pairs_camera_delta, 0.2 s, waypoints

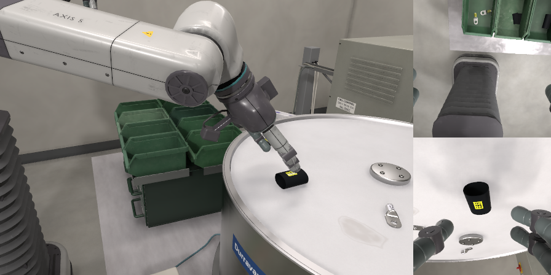R 125 24 504, 55 63 55, -31 -47 83, 58, tips 0 -38 146, 12 37 146, -12 37 146. L -333 -358 873, -1 90 43, 38 40 -83, 126, tips 0 75 145, 12 -74 147, -12 -74 147. Camera 417, 1 -91 -42

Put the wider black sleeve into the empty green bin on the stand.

R: position x=+20 y=+34 z=+21 grip=-11 thumb thumb_x=+0 thumb_y=+5 thumb_z=+0 index index_x=+0 index_y=-4 index_z=+0 middle middle_x=+0 middle_y=-4 middle_z=+0 | L: position x=+0 y=+0 z=+0 rotation rx=+0.0 ry=+0.0 rz=-0.1
